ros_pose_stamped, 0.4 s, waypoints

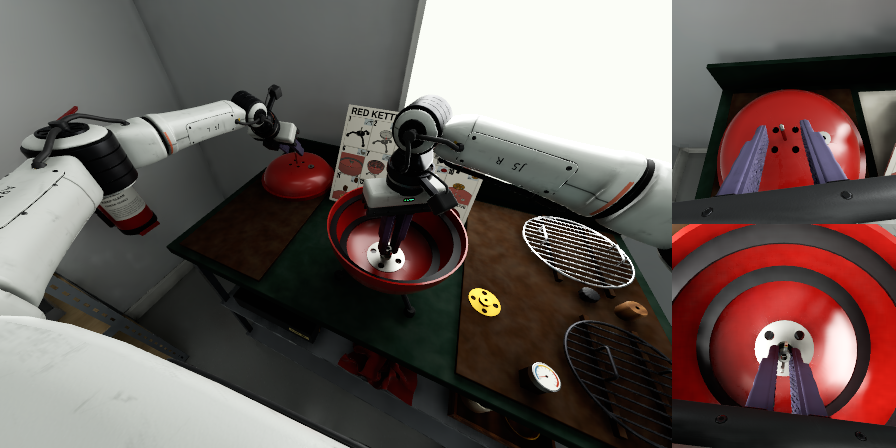R 466 21 121, 0 1 -100, -46 89 0, 15. L 765 397 131, 69 3 -72, 4 -100 -1, 43. Base. Camera 146 27 500, 66 23 -72, 33 -94 0
right_pose: {position: {x: 0.4664, y: 0.0208, z: 0.1213}, orientation: {x: -0.234, y: 0.972, z: 0.002, w: 0.003}}
right_gripper: {position: 0.0147}
left_pose: {position: {x: 0.7651, y: 0.3968, z: 0.1315}, orientation: {x: -0.928, y: -0.016, z: -0.372, w: 0.009}}
left_gripper: {position: 0.0427}
base: {forward: 0.0000, left: 0.0000, turn_left: 0.000}

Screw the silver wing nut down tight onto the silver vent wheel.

right_pose: {position: {x: 0.4666, y: 0.0208, z: 0.1135}, orientation: {x: -0.234, y: 0.972, z: 0.002, w: 0.003}}
right_gripper: {position: 0.0003}
left_pose: {position: {x: 0.7651, y: 0.3968, z: 0.1314}, orientation: {x: -0.928, y: -0.015, z: -0.372, w: 0.009}}
base: {forward: 0.0000, left: 0.0000, turn_left: -0.001}
